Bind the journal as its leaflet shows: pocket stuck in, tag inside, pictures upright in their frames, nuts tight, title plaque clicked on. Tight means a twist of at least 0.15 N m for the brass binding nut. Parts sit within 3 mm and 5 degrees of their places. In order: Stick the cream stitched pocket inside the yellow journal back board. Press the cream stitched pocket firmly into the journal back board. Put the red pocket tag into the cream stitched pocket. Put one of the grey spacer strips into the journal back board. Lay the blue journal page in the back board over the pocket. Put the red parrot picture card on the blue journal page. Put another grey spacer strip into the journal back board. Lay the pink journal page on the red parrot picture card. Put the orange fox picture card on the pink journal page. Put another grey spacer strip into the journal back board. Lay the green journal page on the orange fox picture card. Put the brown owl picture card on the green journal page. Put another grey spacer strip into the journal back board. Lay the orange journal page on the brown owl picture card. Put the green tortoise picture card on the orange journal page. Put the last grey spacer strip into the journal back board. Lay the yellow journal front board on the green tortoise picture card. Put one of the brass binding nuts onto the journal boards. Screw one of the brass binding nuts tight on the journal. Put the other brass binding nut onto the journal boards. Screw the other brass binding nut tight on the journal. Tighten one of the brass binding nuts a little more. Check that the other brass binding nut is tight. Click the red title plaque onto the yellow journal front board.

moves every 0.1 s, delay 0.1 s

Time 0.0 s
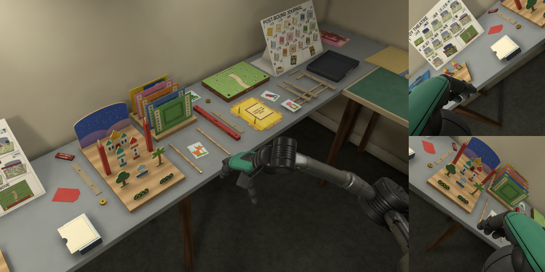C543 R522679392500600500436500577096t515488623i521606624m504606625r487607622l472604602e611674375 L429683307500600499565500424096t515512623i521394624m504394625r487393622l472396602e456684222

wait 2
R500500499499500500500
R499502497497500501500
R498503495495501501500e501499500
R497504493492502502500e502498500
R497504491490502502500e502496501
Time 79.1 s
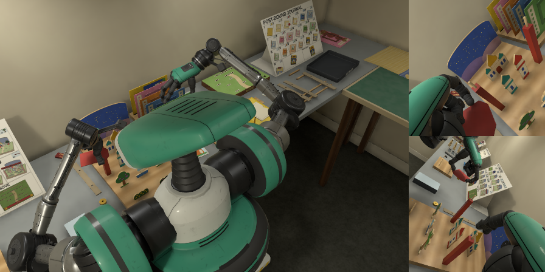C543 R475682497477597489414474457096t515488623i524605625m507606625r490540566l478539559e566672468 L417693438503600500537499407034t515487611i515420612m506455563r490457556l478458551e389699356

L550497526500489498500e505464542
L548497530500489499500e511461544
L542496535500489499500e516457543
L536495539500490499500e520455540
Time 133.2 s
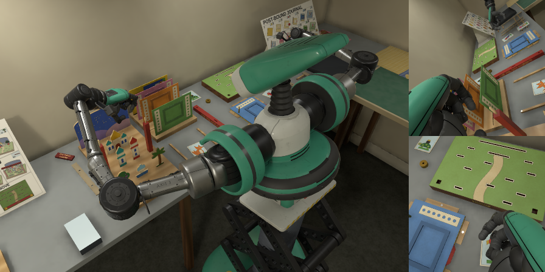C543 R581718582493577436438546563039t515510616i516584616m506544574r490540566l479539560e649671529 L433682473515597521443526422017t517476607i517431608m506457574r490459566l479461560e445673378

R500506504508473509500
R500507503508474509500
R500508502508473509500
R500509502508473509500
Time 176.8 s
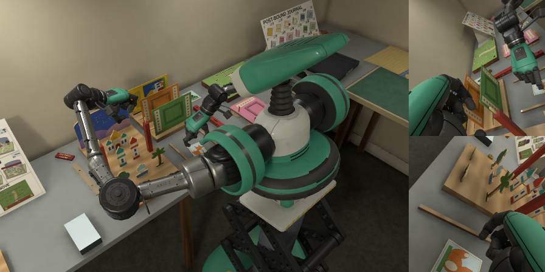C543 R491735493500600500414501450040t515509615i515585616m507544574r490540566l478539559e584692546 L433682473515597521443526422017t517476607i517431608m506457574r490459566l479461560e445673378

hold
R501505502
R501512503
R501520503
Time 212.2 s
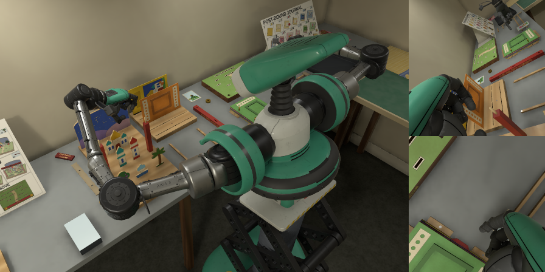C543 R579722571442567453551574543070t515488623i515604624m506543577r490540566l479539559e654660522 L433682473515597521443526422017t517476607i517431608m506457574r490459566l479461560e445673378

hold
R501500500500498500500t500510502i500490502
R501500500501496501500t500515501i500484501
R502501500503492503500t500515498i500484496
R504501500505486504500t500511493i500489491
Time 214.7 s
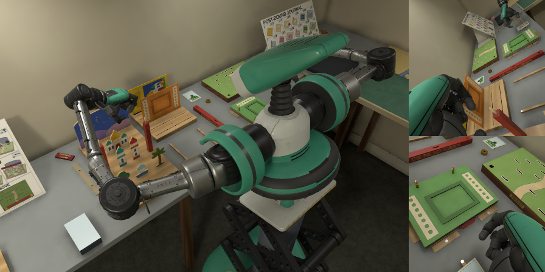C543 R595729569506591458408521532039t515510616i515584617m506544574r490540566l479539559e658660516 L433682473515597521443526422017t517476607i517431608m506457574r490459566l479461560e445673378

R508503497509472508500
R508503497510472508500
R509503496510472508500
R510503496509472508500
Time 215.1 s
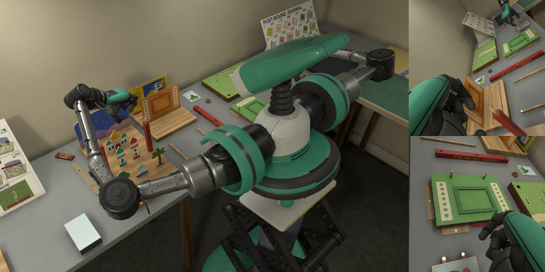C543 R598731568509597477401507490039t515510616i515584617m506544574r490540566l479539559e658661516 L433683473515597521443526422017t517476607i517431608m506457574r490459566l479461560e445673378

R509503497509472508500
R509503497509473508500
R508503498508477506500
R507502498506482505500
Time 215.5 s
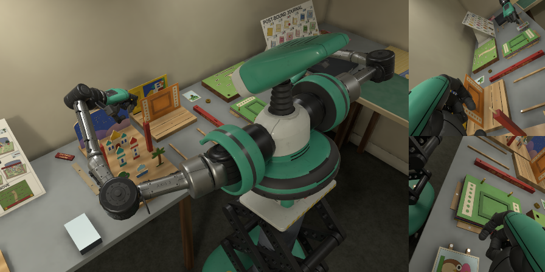C543 R602732567504600493412500453039t515510616i515584617m506544574r490540566l479539559e659662516 L433683473515597521443526422017t517476607i517431608m506457574r490459566l479461560e445673378

R504501499504488503500
R502500499502494502500
hold
R500500500500499500500
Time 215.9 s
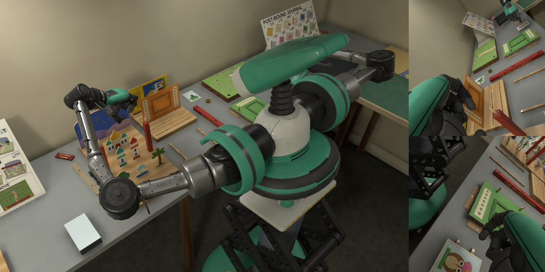C543 R604733567500600500422500438039t515510616i515584617m506544574r490540566l479539559e659662516 L433682473515597521443526422017t517476607i517431608m506457574r490459566l479461560e445673378

hold
hold
hold
R501505501
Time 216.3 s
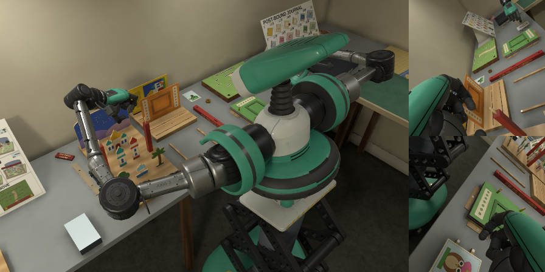C543 R603733567500600500422500437039t515510616i515584617m506544574r490540566l479539559e659662516 L433683473515597521443526422017t517476607i517431608m506457574r490459566l479461560e445673378

R501512502
R501519502
R500522502
R500520501
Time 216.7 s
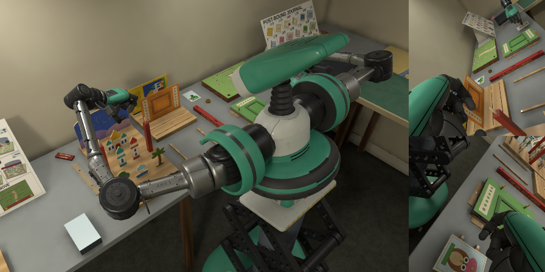C543 R604737568500600500422500437039t515510616i515584617m506544574r490540566l479539559e658663518 L433682473515597521443526422017t517476607i517431608m506457574r490459566l479461560e445673378

R500515500
R500509500
R500505500
hold
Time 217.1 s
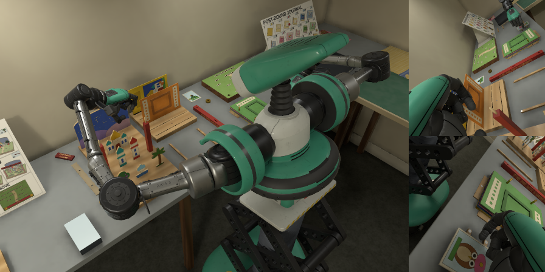C543 R604744568500600500422500437039t515510616i515584617m506544574r490540566l479539559e657665520 L433682473515597521443526422017t517476607i517431608m506457574r490459566l479461560e445673378

hold
hold
R500502500t501505492i501495492
R500505500t502510491i502489491
Rt500502500i500498500
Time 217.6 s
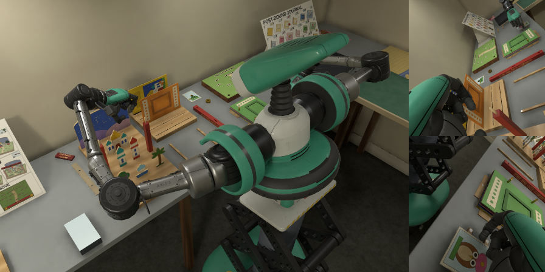C543 R604745568500600500422500437034t515513611i516580612m506544574r490540566l479539559e657665520 L433682473515597521443526422017t517476607i517431608m506457574r490459566l479461560e445673378

R501502499t500504501i500495501m500500497r500500498l500501498
R501502499t499507501i500492500r500500497l501500497
R501504500m500500497l501500497
Rt500508498i501492498m500500497r500500497l501500497
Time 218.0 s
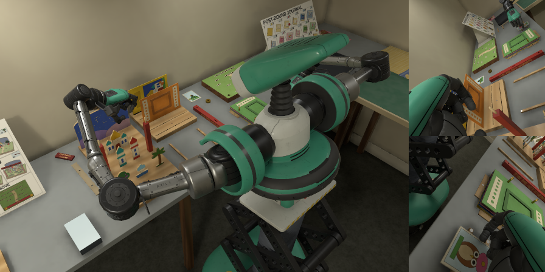C543 R604745568499600500422500437033t515514611i515580612m506544572r490540563l479539557e657665520 L433683473515597521443526422017t517476607i517431608m506457574r490459566l479461560e445673378

Rm500500497r500500497
Rm500500497l500500498
Rm500500497r500500497l500500498
hold
Rm500500497r500501497l500501498
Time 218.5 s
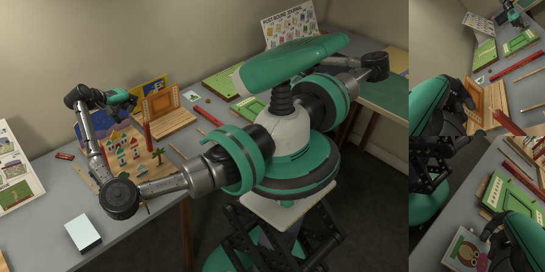C543 R604745568499600500422500437033t515514611i515580612m506544567r490540559l479539553e656665520 L433683473515597521443526422017t517476607i517431608m506457574r490459566l479461560e445673378

hold
R500502500m500500497
Rm500501498r500501499l500501499
R501500500
R501499500
R500496500r499501499l500501500
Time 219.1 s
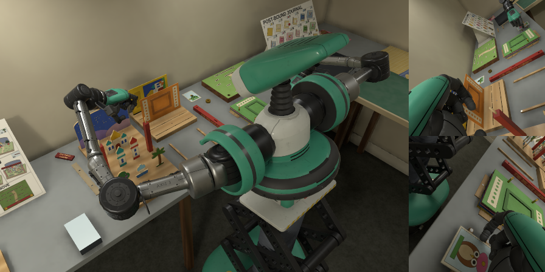C543 R604745568499600500422500437033t515514611i515580612m506545563r490542557l478541551e657665520 L433683473515597521443526422017t517476607i517431608m506457574r490459566l479461560e445673378

R500493500
R498488500
R496484499
R488479496
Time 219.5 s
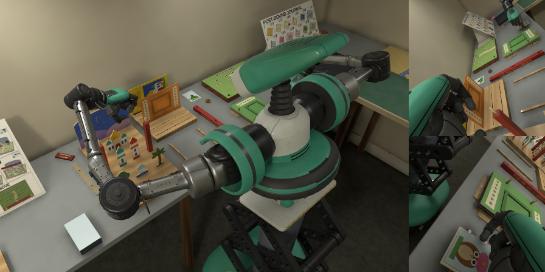C543 R604743568500600500422500437033t515514611i515580612m506545563r490542556l478542551e657664519 L433682473515597521443526422017t517476607i517431608m506457574r490459566l479461560e445673378

R479474493
R469472491
R461474489499499501500
R454483487
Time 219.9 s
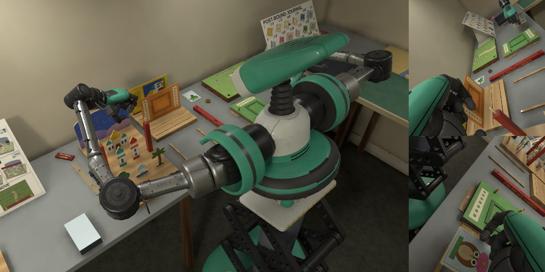C543 R596733566500600500422500437033t515514611i515580612m506545563r490542556l478542551e657663518 L433682473515597521443526422017t517476607i517431608m506457574r490459566l479461560e445673378

R450493486
R450505486
R453514486499499501500
R460520488
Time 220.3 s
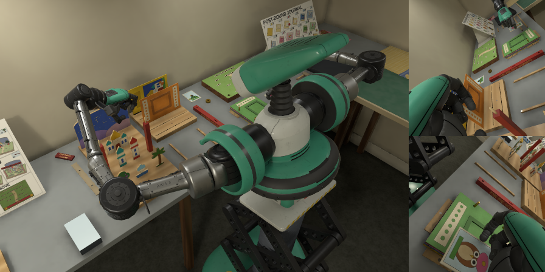C543 R576729560499600499423499436033t515514611i515580612m506545563r490542556l478542551e653668524 L433682473515597521443526422017t517476607i517431608m506457574r490459566l479461560e445673378

R468521491
R479516494
R488509496
R495504498
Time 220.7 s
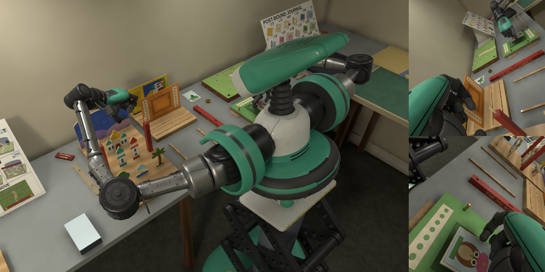C543 R563737557499600498424498436033t515514611i515580612m506545563r490542556l478542551e647674531 L433683473515597521443526422017t517476607i517431608m506457574r490459566l479461560e445673378

hold
hold
hold
R500501501500499500500
R499503502
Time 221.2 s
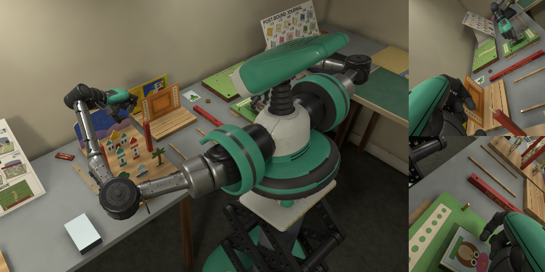C543 R561738556498600498424498436033t515514611i515580612m506545563r490542556l478542551e647675531 L433682473515597521443526422017t517476607i517431608m506457574r490459566l479461560e445673378

R499505502
R500505501
R500504501
R500503500
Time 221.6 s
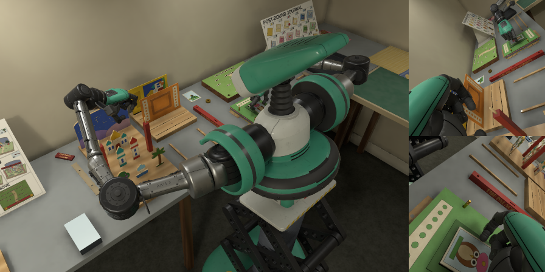C543 R561740557498600498424498435033t515514611i515580612m506545563r490542556l478542551e646676532 L433683473515597521443526422017t517476607i517431608m506457574r490459566l479461560e445673378

hold
hold
hold
R500499500t500504499i500496499
R500498500t500501500i500499500
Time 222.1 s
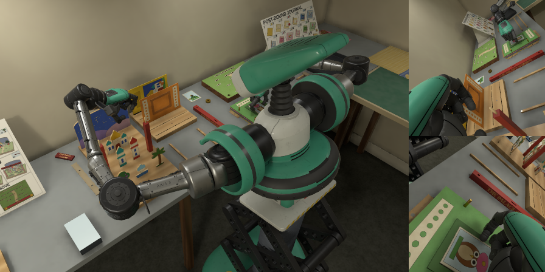C543 R561741557498600498424498435033t515514611i515580612m506545563r490542556l478542551e646676532 L433682473515597521443526422017t517476607i517431608m506457574r490459566l479461560e445673378

R500497500t500499502i500501502
R500495500t500498503i500502503
R500491500t500498504i500503505m500500501r500500501
R500486500t500497503i500503503m500499505r500498503l500500503
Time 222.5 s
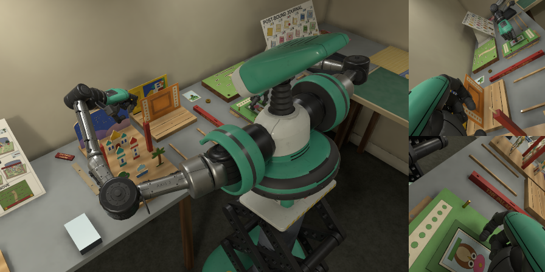C543 R561739557498600498424498435036t515512613i515582614m506545563r490542556l478542551e646676532 L433683473515597521443526422017t517476607i517431608m506457574r490459566l479461560e445673378

R500479500m500500506r500498506l501498505
R500474500t500498501m500500506r500499504l501497504
R500476500m500500506l501498504
R500481500m500499505r500500502l500499504
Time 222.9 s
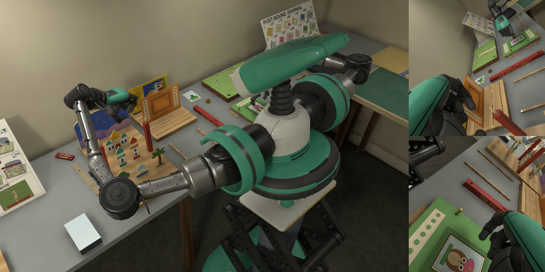C543 R561732557498600499424498435039t515510616i515584617m506544569r490540561l479540556e647674531 L433682473515597521443526422017t517476607i517431608m506457574r490459566l479461560e445673378

R500489500l500500503
Rr500500502
Rr500500502
Rr500500502
Rr500500502
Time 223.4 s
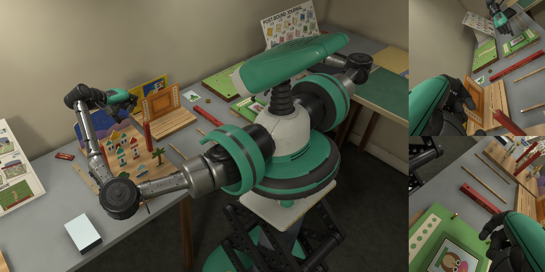C543 R561727557498600498424498435039t515509616i515584617m506543574r490540565l478539559e647673531 L433683473515597521443526422017t517476607i517431608m506457574r490459566l479461560e445673378

R501500500t501505492i501495492
R502500501500501500500t501511491i501489491
R506500504500505500500t501511492i501489493
R511501508500511500500t501510497i501490498
R516501512500518500500t500502499i500496499
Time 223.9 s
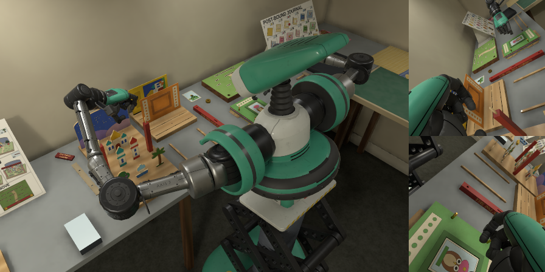C543 R562727558498600498422498437025t516519607i516574608m506543574r490540566l478539559e648673530 L433683473515597521443526422017t517476607i517431608m506457574r490459566l479461560e445673378

R522502516500523500500t500506498i501491497m500500498r500500498l501500499
R525502519500527500500t500499500i500499500m500500501r500500501l501500500e519485478
R527503520500529499500t501500500i500500501m500500501r500500501
R526502521500529500500t500501500i500499500m500500501r500500501
